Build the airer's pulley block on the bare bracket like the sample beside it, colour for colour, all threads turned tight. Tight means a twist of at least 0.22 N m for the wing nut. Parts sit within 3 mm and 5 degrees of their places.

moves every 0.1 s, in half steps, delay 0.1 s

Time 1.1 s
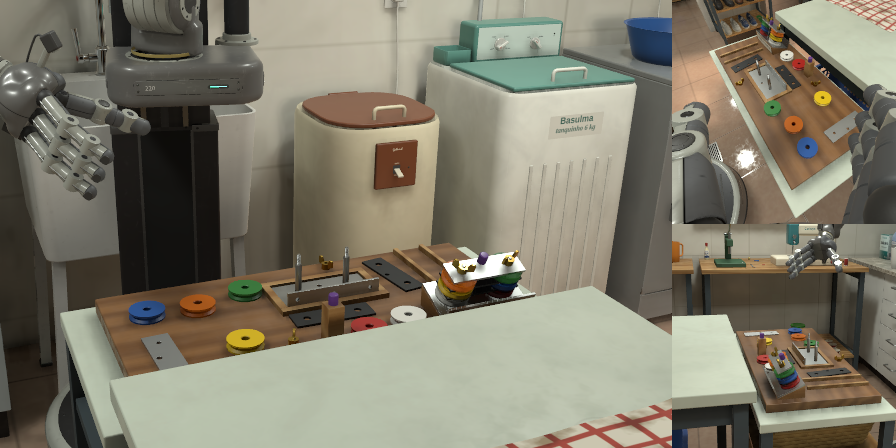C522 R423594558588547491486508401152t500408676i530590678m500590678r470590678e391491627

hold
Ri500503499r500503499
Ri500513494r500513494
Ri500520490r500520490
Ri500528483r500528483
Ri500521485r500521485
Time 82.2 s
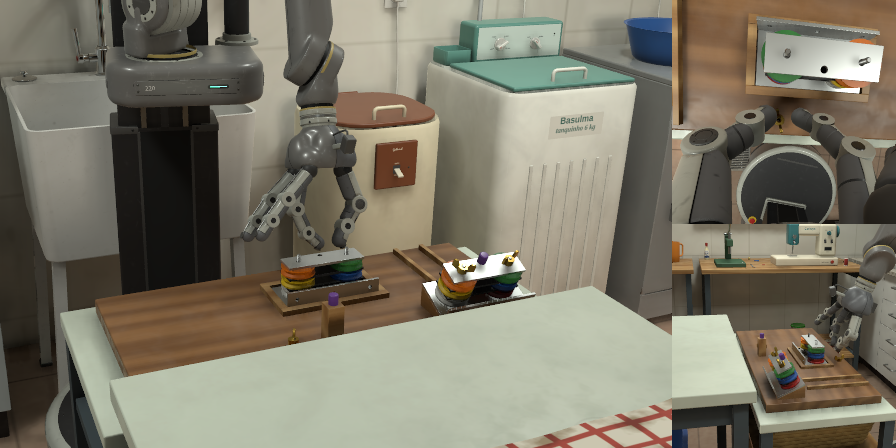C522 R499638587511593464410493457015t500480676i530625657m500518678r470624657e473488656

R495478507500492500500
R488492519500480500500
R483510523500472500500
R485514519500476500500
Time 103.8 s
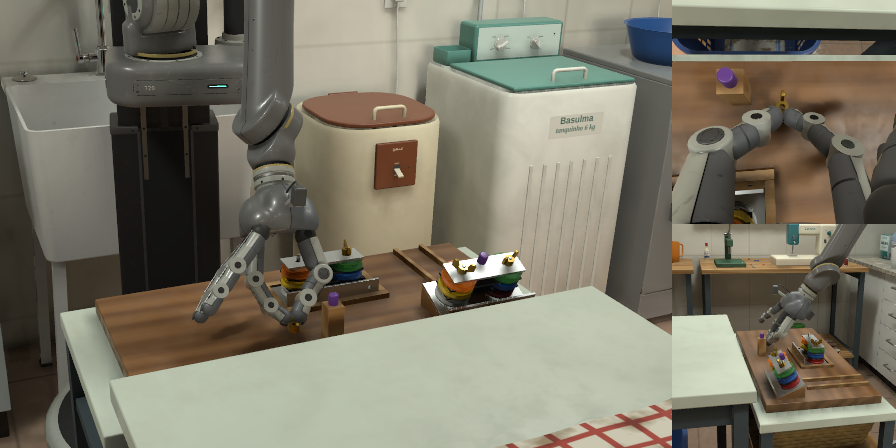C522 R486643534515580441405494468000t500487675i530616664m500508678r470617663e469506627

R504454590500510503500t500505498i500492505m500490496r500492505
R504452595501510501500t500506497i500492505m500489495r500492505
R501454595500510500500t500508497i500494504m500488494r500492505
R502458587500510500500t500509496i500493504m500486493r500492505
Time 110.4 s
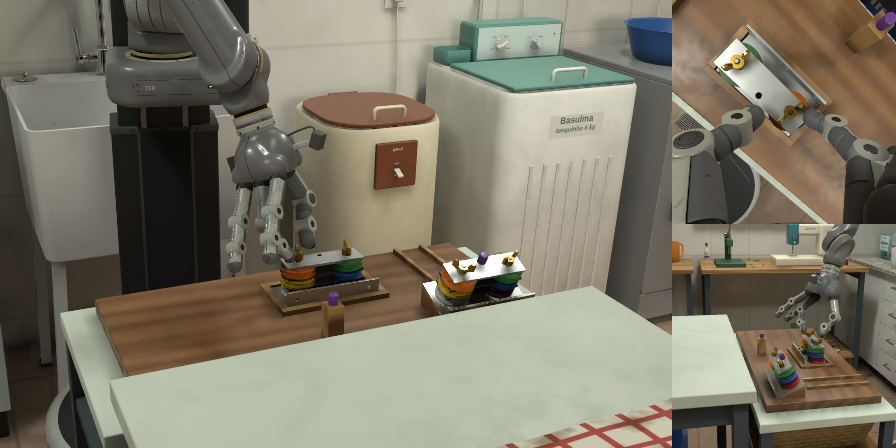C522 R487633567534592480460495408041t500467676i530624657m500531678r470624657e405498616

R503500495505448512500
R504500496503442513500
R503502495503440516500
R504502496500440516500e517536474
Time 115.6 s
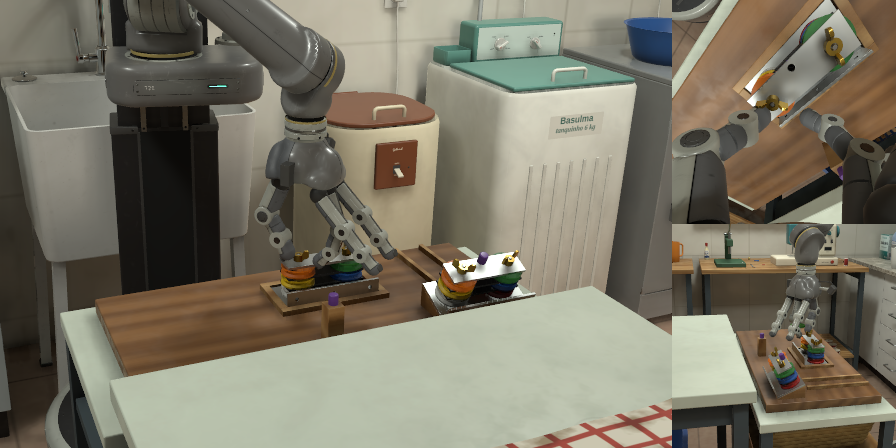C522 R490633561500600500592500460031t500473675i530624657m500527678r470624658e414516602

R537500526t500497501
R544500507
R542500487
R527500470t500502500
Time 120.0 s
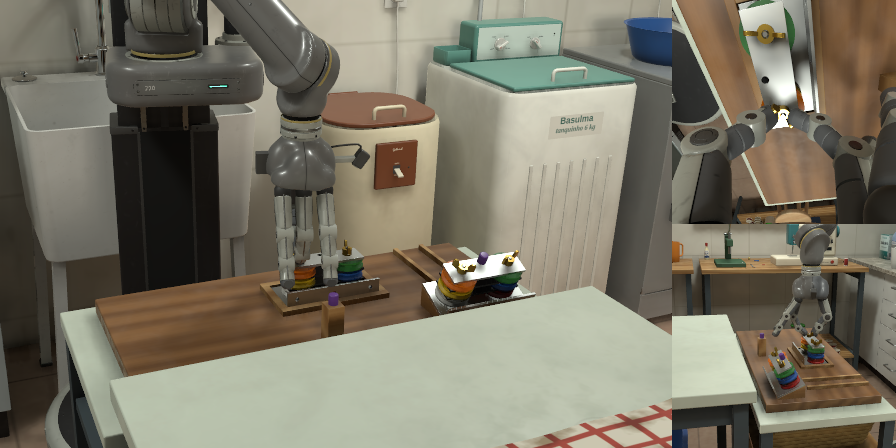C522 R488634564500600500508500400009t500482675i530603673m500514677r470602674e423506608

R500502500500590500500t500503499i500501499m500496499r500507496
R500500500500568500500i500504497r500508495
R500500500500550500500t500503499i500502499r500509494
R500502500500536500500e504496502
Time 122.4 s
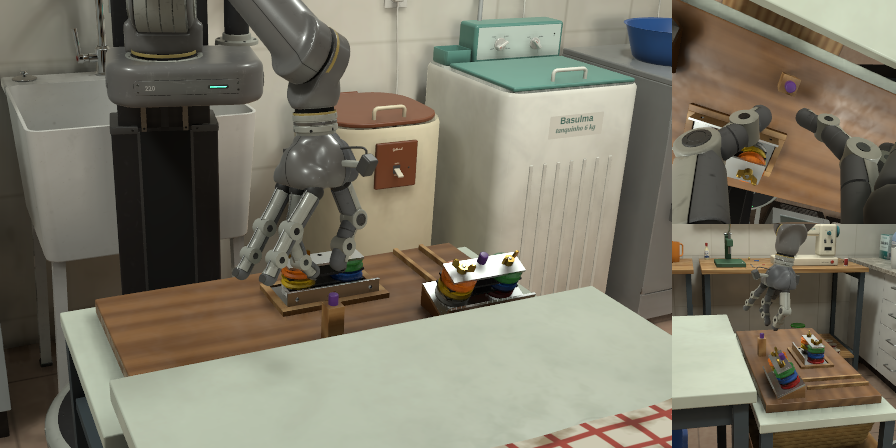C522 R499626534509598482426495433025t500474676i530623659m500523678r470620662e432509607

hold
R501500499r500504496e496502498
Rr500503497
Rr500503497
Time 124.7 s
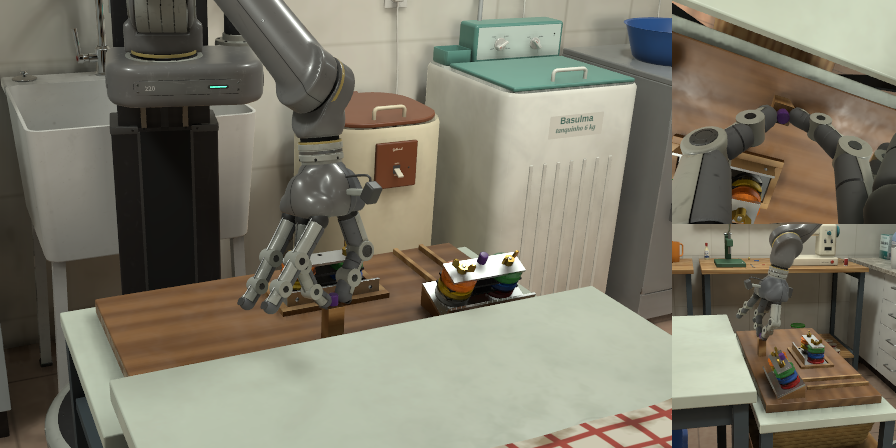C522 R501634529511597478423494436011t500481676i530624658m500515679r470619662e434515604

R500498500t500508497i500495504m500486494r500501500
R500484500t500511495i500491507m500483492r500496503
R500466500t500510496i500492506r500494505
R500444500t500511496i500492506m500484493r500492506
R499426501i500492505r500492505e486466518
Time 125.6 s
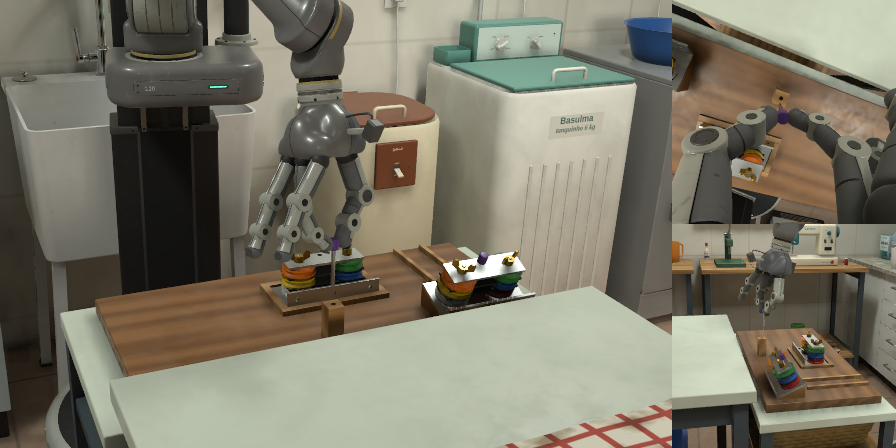C522 R500613532512597477427493432008t500482675i530606671m500514677r470606671e430505610

R488508586501450501500i500492504
R488510598501442499500
R488508601501440499500e441478518
R487508594501444499500i500497501r500499500e445486514
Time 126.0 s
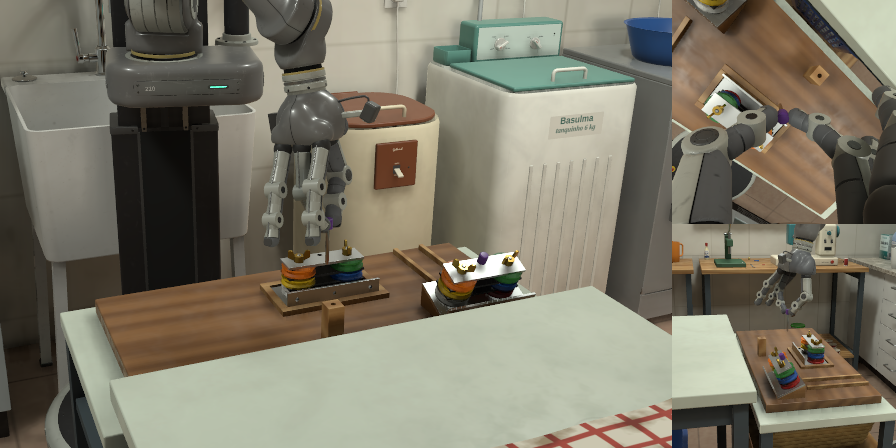C522 R498615551519597484459493409008t500482675i530597675m500514677r470602674e421497615

R490508579503454500500e457490509
R492506563501462501500r500498501e467496505
R494506545501472501500r500497501e476500503
R495504528503484500500e486502502
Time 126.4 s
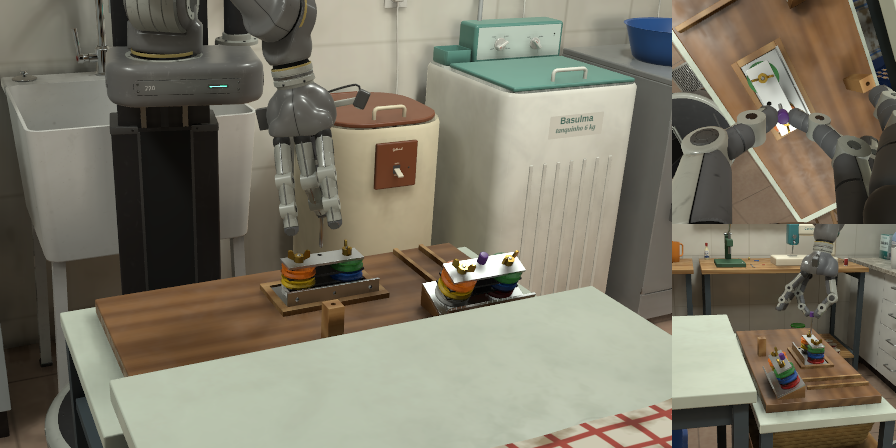C522 R496616568523597490491492401008t500482675i530594676m500514677r470600674e411494618

R499500514
R500500503501498499500r500496501
hold
hold
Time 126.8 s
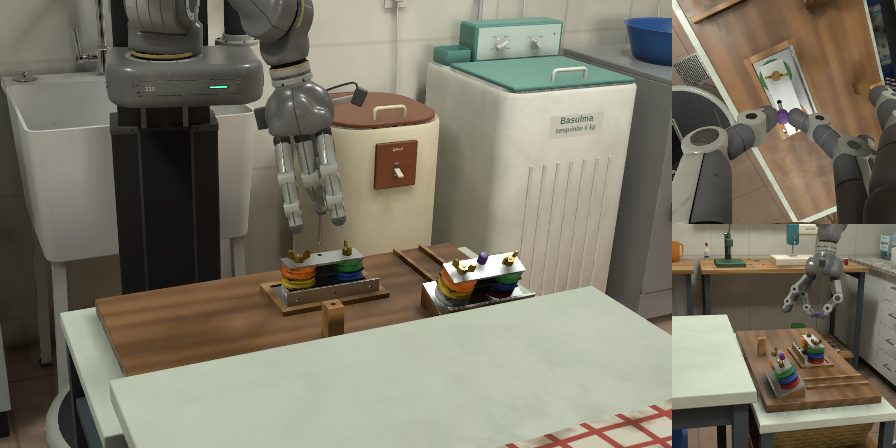C522 R495616571524597493497493400008t500482675i530594676m500514677r470595676e409494619

R500502500
R500504500
R500510500500498500500
R500514500
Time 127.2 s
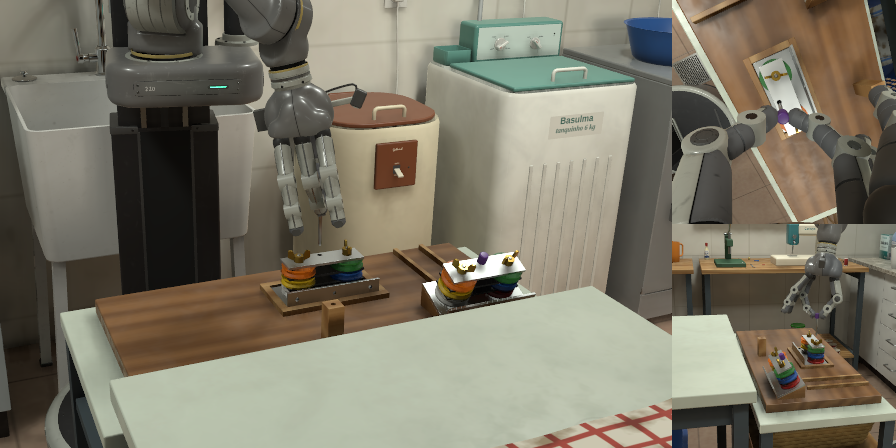C522 R495617571524597493497493400008t500482675i530594676m500514677r470594676e409494618

R500514500
R499514501
R499516501
R500516500
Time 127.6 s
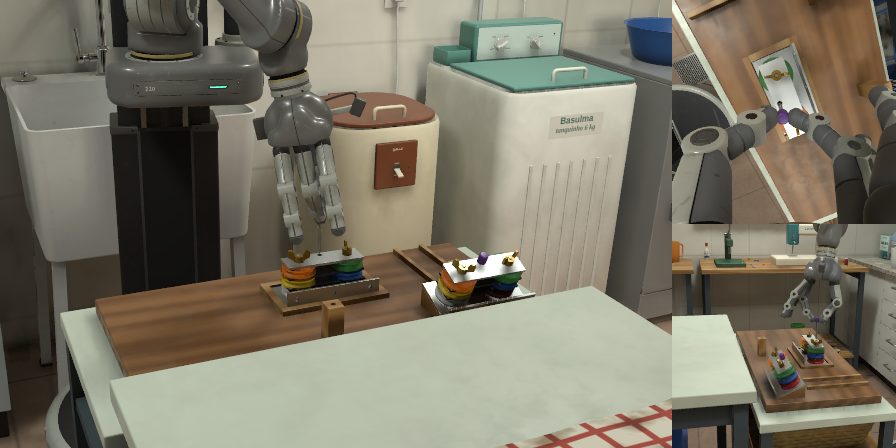C522 R495621571524597493497493400008t500482675i530594676m500514677r470594676e410496617

hold
R500502500
hold
hold
R500512500
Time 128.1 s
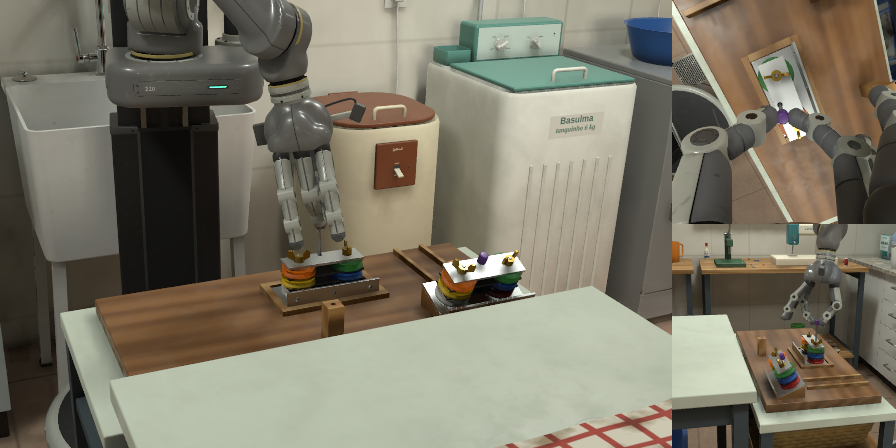C522 R495622571524597493497493400008t500482675i530594676m500514677r470594676e410497616

R500524500
R500532500
R500532500
R499528501
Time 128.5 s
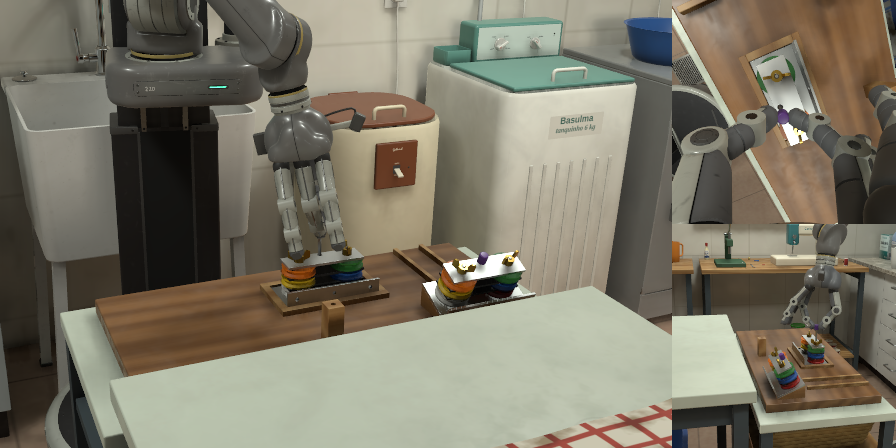C522 R495627570524597493497493400008t500482675i530594676m500514677r470594676e411499614

R501524501t500508497m500488495
R500518500t500503499m500496499
R500512500t500499500m500501500
Rt500498500m500502500
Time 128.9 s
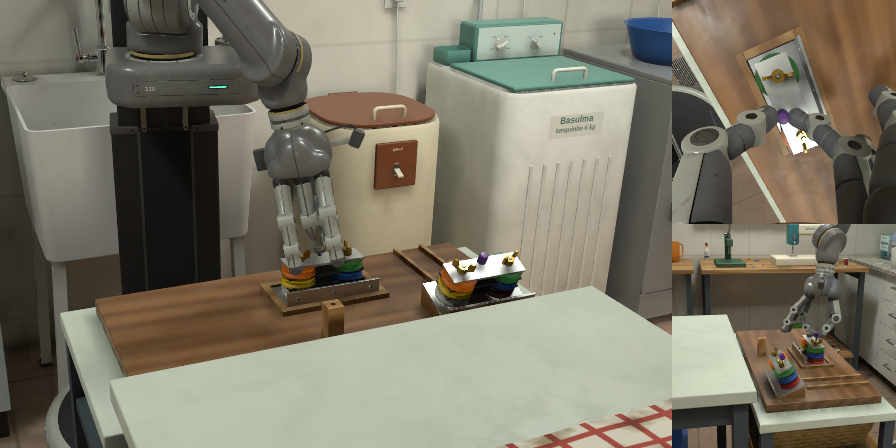C522 R495632571524597493497493400009t500482675i530594676m500514678r470594676e413501612

Rt500496500m500503500
R500500500t500496500m500503500
Rt500495500i500514493m500505500r500514493
Rt500497500i500520489m500505500r500517491
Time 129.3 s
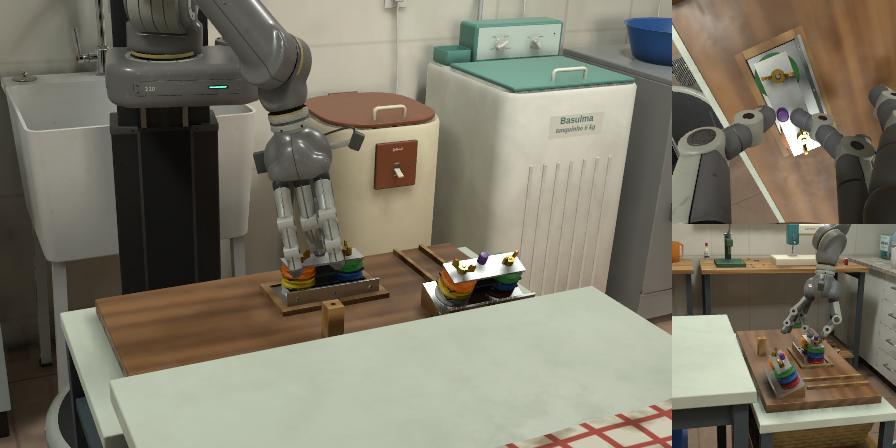C522 R495633571524597493497493400016t500478675i530594676m500517678r470594676e413501612

R500496500i500522486r500521488
R500480500i500516489r500514490
R499460501500502500500t500496500i500511491m500505500r500512491e485484513
R497442505500508497500t500487500i500506495m500513500r500509493
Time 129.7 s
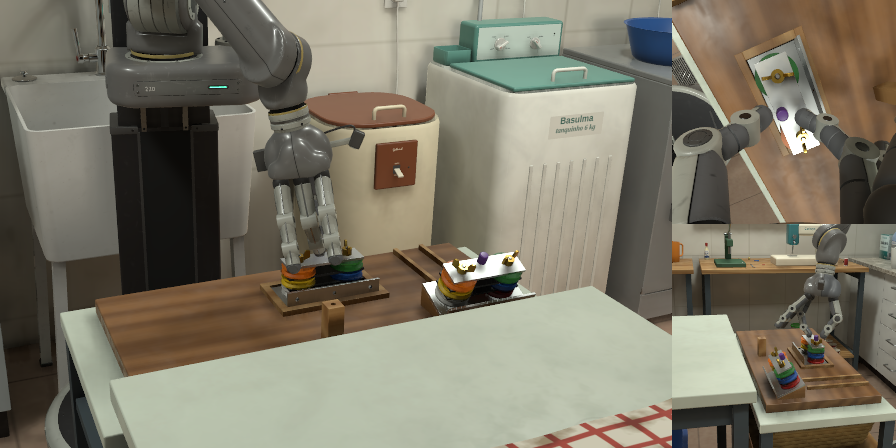C522 R495631570524597493497493400023t500476675i530618663m500522678r470615664e413500613

R492434509501516492500t500480500i500502498m500520500
R489438515501526486500t500480500m500519500
R486448520501534480500t500487500i500505496
R486456520500536479500
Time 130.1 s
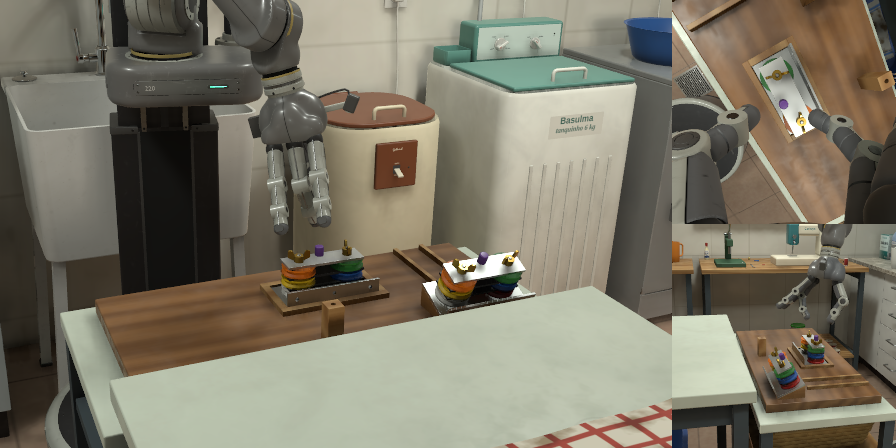C522 R494618573529595489485494401057t500459676i530621660m500540678r470625657e407492621

R485460522498538480500i500503497
R486462523497538479500
R486464523494536478500
R486466520494534481500
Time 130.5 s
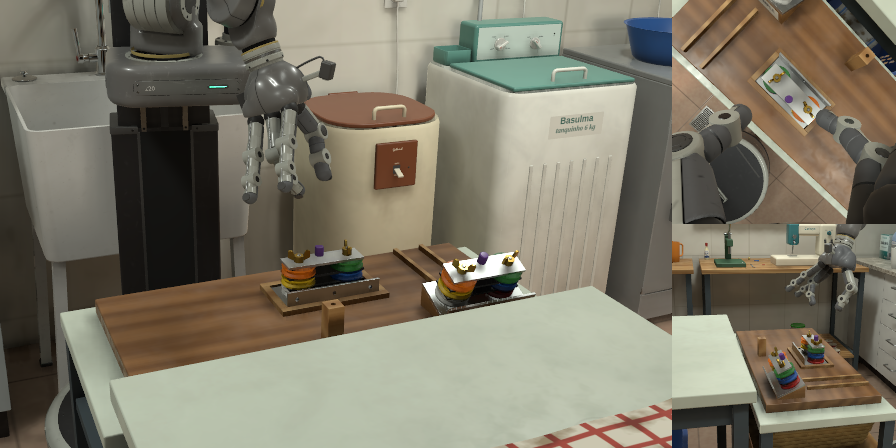C522 R491608577539589478456497410069t500453676i530625657m500545678r470625657e404481636

R489470518494532484500
R493478514495524488500
R496486511496514493500
R497494503497506497500
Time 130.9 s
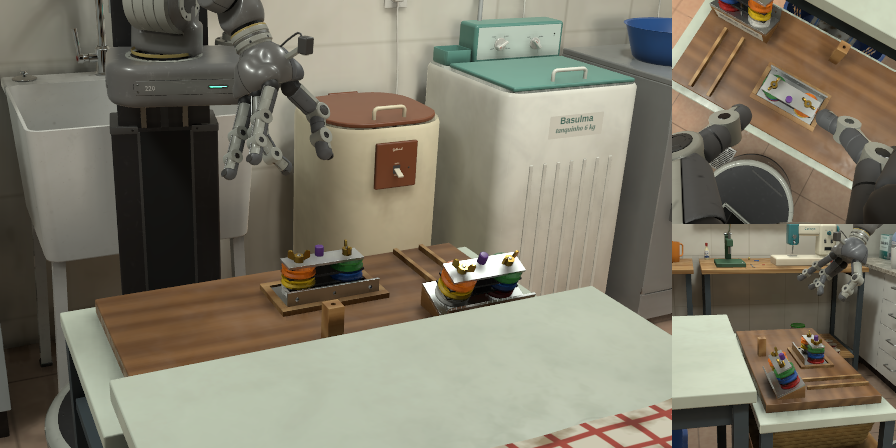C522 R488602581543583464436500423069t500453676i530625657m500545678r470625657e410472652

hold
hold
hold
hold
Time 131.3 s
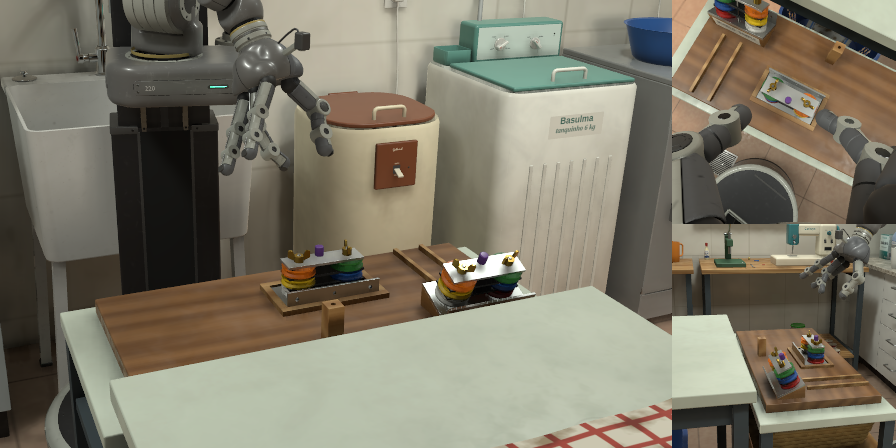C522 R488601581543582462434500425069t500453676i530625657m500545678r470625657e411471654

hold
hold
hold
hold
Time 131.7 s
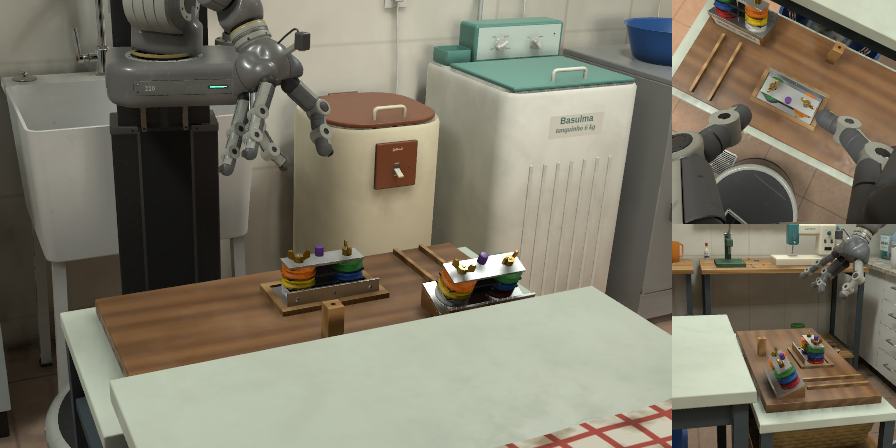C522 R488601581543582462434500425069t500453676i530625657m500545678r470625657e411471654

hold
hold
hold
hold
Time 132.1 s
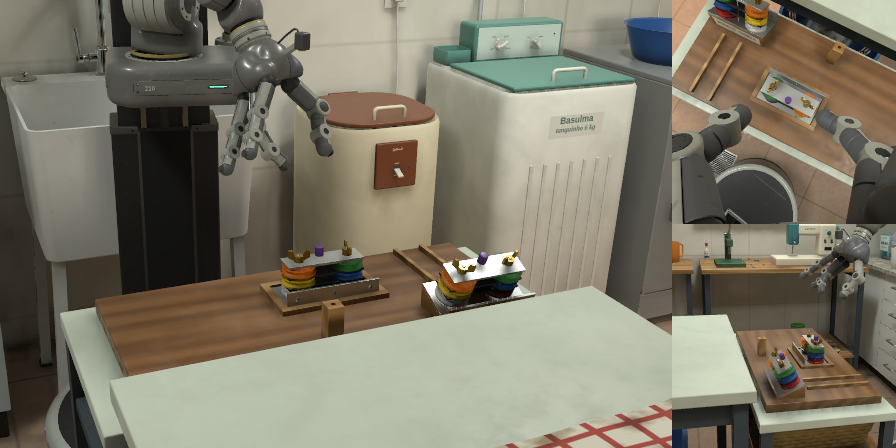C522 R488601581543582462434500425069t500453676i530625657m500545678r470625657e411471654

done
